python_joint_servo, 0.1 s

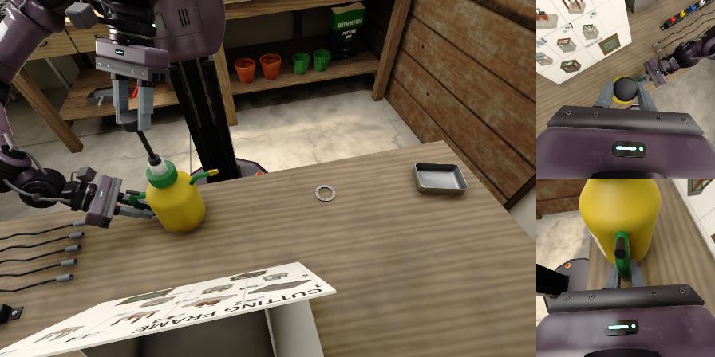R joints 32 54 -47 95 -60 17 -154, 458 -129 824, 3 79 -61, 100 -4 0, 16. L joints 131 20 -106 116 -57 6 -25, 461 -53 1084, 42 -30 -86, -58 -81 0, 40. Torso joints 700. Base. Camera 891 125 1375, -64 7 -76, 18 98 -6
right.servo_j([0.561, 0.948, -0.812, 1.655, -1.055, 0.291, -2.694])
right.gripper.move(0.016)
left.servo_j([2.288, 0.354, -1.846, 2.019, -0.992, 0.109, -0.428])
left.gripper.move(0.040)
torso.move(0.700)
base.move(0.000, 0.000, 0.000)

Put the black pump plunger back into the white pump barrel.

right.servo_j([0.559, 0.948, -0.811, 1.654, -1.053, 0.293, -2.696])
right.gripper.move(0.000)
left.servo_j([2.277, 0.351, -1.852, 2.025, -0.987, 0.092, -0.426])
left.gripper.move(0.030)
